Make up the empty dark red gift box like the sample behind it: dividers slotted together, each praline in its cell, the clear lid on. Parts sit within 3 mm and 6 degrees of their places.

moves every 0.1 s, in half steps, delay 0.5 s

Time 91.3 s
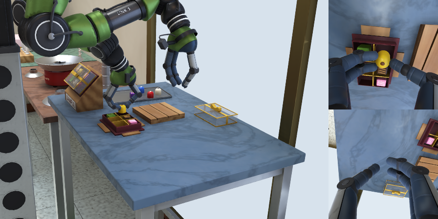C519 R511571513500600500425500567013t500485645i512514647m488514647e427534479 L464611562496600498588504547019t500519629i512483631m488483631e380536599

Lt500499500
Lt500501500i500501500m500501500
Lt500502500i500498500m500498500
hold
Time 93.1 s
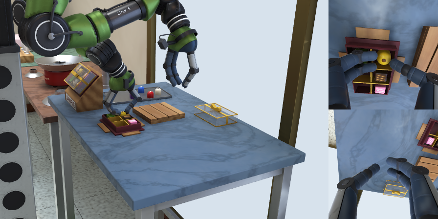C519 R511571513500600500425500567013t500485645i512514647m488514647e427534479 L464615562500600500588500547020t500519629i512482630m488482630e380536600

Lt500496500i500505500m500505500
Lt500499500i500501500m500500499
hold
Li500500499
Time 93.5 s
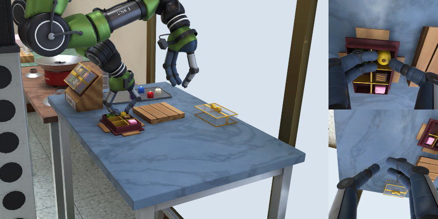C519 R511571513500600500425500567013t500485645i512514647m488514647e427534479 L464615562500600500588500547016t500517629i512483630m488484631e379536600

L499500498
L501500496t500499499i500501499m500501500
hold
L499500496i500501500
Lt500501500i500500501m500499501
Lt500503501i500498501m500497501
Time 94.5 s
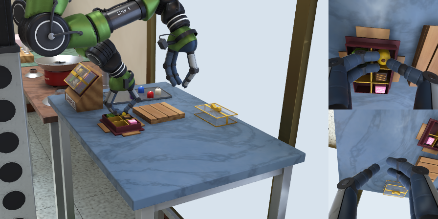C519 R511571513500600500425500567013t500485645i512514647m488514647e427534479 L464615562500600500588500547010t500514629i512486630m488487630e380536600

Li500499500
hold
hold
L500488500
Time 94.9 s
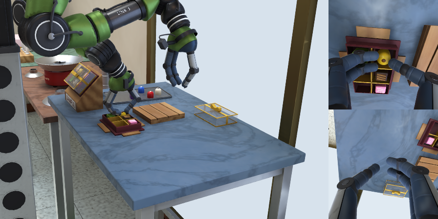C519 R511571513500600500425500567013t500485645i512514647m488514647e427534479 L464615562500600500588500547016t500517630i512484631m488484631e380536600

L502476506502498499500
L513458534500482500500
L526448569500464500500t500504500i500496500m500496500
L542454608498444501500
L551470635501432502500
L557486650501424502500
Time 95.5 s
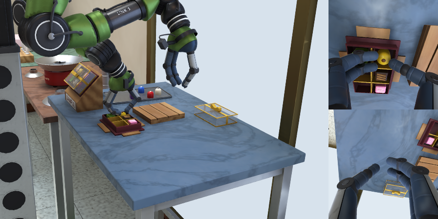C519 R511571513500600500425500567013t500485645i512514647m488514647e427534479 L464615562500600500588500547017t500518629i512483631m488483631e380536600

L560492657501420502500
L560496659500418500500
L561498661500418500500
L561498661500418500500
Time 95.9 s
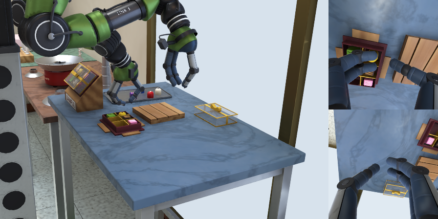C519 R511571513500600500425500567013t500485645i512514647m488514647e427534479 L468608571500600499579500561022t500520629i512481631m488481631e378536598

L560500659500418500500
L557506654500422500500
L552516641500428500500
L540526609500444500500
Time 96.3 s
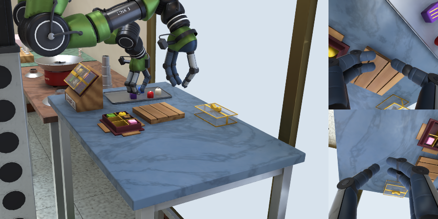C519 R511571513500600500425500567013t500485645i512514647m488514647e427534479 L478606596499600498545502589025t500522629i512479631m488480631e386537590

L527532573500462500500
L513526540500480500500
hold
L499504504502496499500
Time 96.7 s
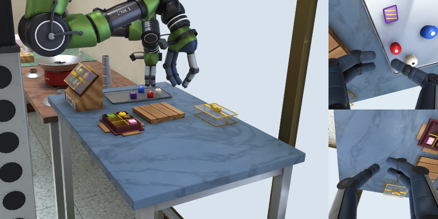C519 R511571513500600500425500567013t500485645i512514647m488514647e427534479 L489606622501600496500504600025t500522629i512479631m488480631e404537591

hold
hold
hold
L500510500
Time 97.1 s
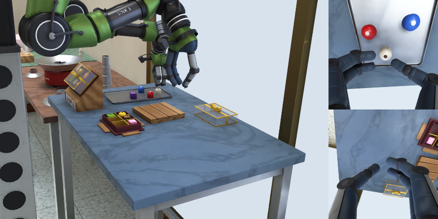C519 R511571513500600500425500567013t500485645i512514647m488514647e427534479 L494611637501600495473505596025t500522629i512479631m488480631e418534597

L497522499500502500500
L497530499
L497530499
L500520500500500500500
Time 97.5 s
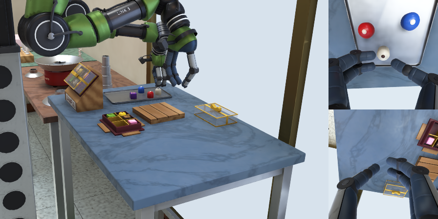C519 R511571513500600500425500567013t500485645i512514647m488514647e427534479 L494612638502600496472504596025t500522629i512479631m488480631e419534597

Lt500496500i500504500m500505500
Lt500495500i500505500
L497500499i500505500m500505500
Li500502500m500505500
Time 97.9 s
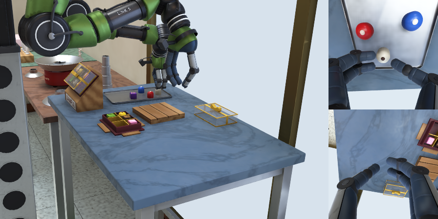C519 R511571513500600500425500567013t500485645i512514647m488514647e427534479 L494615638501600496472504596025t500522629i512479631m488480631e420534597

Lt500499499i500501499m500501499
Li500501499
hold
L498492501
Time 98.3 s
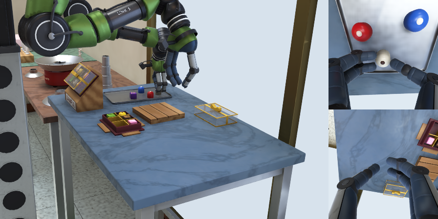C519 R511571513500600500425500567013t500485645i512514647m488514647e427534479 L495617638501600496472504596020t500519629i512482631m488482631e421534598

L498482501
L498470501
L496460493500502500500
L485448465500514500500
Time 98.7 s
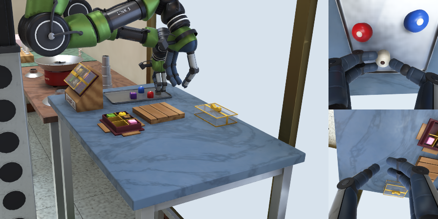C519 R511571513500600500425500567013t500485645i512514647m488514647e427534479 L495617638501600496472504596018t500518629i512482631m488484631e421534598

L472442429500530500500
L457452390500548500500
L446468362500560500500
L440484347498566501500
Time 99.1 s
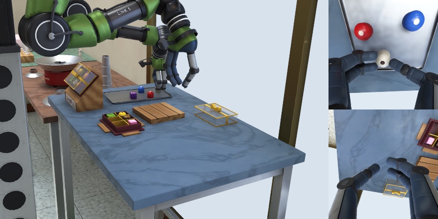C519 R511571513500600500425500567013t500485645i512514647m488514647e427534479 L494614638501600496472504596018t500518629i512482631m488484631e420534597

L438494341498568501500
L438498341498568501500
L438498341498568501500
L438498341498568501500
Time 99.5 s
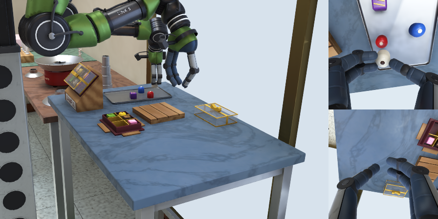C519 R511571513500600500425500567013t500485645i512514647m488514647e427534479 L490606626501600496490504599018t500518629i512482631m488484631e410536593

L438500341498570501500
L438500341498570501500
L438502341498570501500
L440508347496566501500
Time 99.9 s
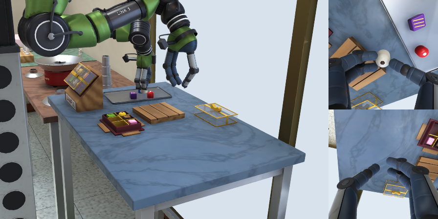C519 R511571513500600500425500567013t500485645i512514647m488514647e427534479 L480605599499600497529503596018t500518629i512482631m488484631e392537589

L445516358496560501500
L457528388496548501500
L469534422498534501500
L482528457
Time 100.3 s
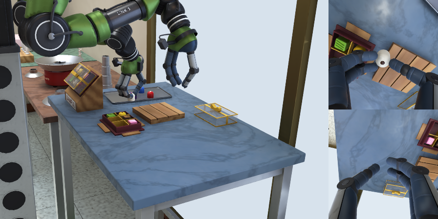C519 R511571513500600500425500567013t500485645i512514647m488514647e427534479 L470604573497600498564503577018t500518629i512482631m488484631e382536594

hold
hold
L499502498
L500500500498500501500
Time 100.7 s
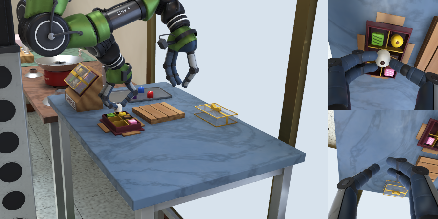C519 R511571513500600500425500567013t500485645i512514647m488514647e427534479 L461607551496600499585504552018t500518629i512482631m488484631e384536599

hold
L498500501
L497502499
L499504498
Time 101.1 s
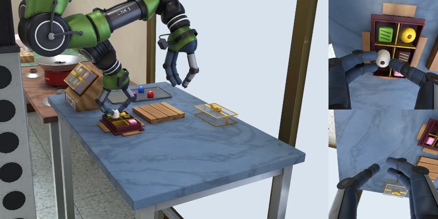C519 R511571513500600500425500567013t500485645i512514647m488514647e427534479 L460610548496600499588504547018t500518629i512482631m488484631e385537599

L501512497
L501526497
L500528500
L500520500
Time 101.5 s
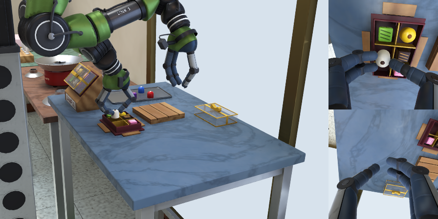C519 R511571513500600500425500567013t500485645i512514647m488514647e427534479 L460610548496600498588505547018t500518629i512482631m488484631e385537599

hold
Lt500501500i500501500m500501500
Lt500502500i500498500m500498500
hold
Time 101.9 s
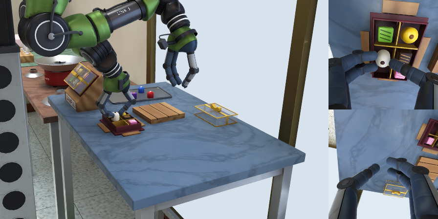C519 R511571513500600500425500567013t500485645i512514647m488514647e427534479 L460613547496600498588505547018t500518629i512482631m488484631e386537598

hold
Lm500498500
hold
hold
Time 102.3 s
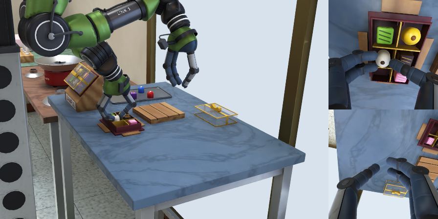C519 R511571513500600500425500567013t500485645i512514647m488514647e427534479 L460615547496600498588505547019t500519629i512482631m488484631e386537598

L497494499
L499486504t500501500i500499500m500498500
L509466535
L523452573500498500500m500499500
L535456613500496500500
L544470641500494500500
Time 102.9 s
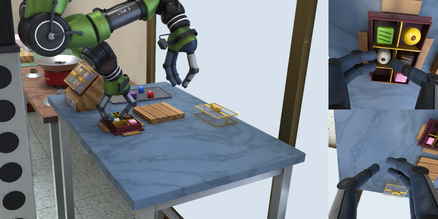C519 R511571513500600500425500567013t500485645i512514647m488514647e427534479 L460615547496600498588505547022t500520629i512480631m488481631e386537598

L549484657501494497500
L553492662501494497500
L553496662501494497500
L553496664502492499500
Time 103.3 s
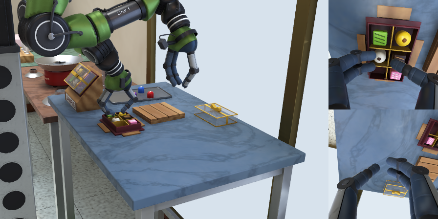C519 R511571513500600500425500567013t500485645i512514647m488514647e427534479 L462610552496600498588505547024t500521629i512480631m488479631e384536599

L553496664
L553498664504494499500
L549506658503494497500
L546514647503494497500
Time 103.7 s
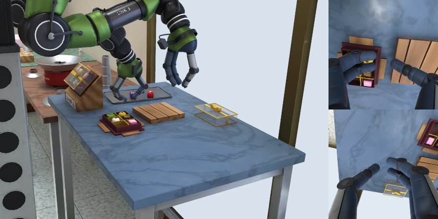C519 R511571513500600500425500567013t500485645i512514647m488514647e427534479 L470606576496600497586505550024t500521629i512480631m488479631e376535596

L536526615
L524534578502496499500
L513528542
hold
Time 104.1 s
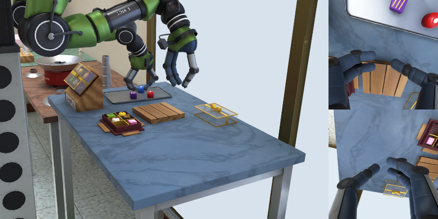C519 R511571513500600500425500567013t500485645i512514647m488514647e427534479 L479606603496600497584506553024t500521629i512480631m488479631e382537588

hold
hold
hold
hold
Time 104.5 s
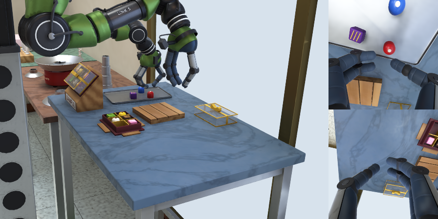C519 R511571513500600500425500567013t500485645i512514647m488514647e427534479 L486610624497600497583505556024t500521629i512480631m488479631e393537588

L499512498
L499524498
L497532499
L497530499
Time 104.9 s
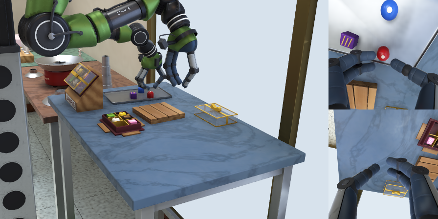C519 R511571513500600500425500567013t500485645i512514647m488514647e427534479 L487612627497600497583504556024t500521629i512480631m488479631e395538589

L497520499
Lt500496501i500505500m500504500
Lm500505500
Lt500495500i500506500m500505500
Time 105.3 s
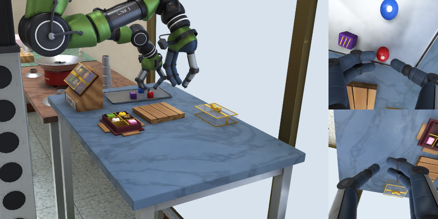C519 R511571513500600500425500567013t500485645i512514647m488514647e427534479 L487613627497600498583504556024t500521629i512480631m488479631e395538589

L497500499t500500499i500501500m500505500
Lt500498498i500502498m500501499
Lt500498499
Li500501499
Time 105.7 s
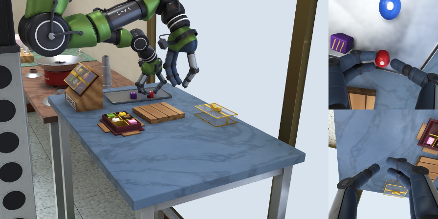C519 R511571513500600500425500567013t500485645i512514647m488514647e427534479 L487617627497600498583504556023t500521629i512480631m488480631e396538590

L497492499
L497482499
L499470498
L498458494
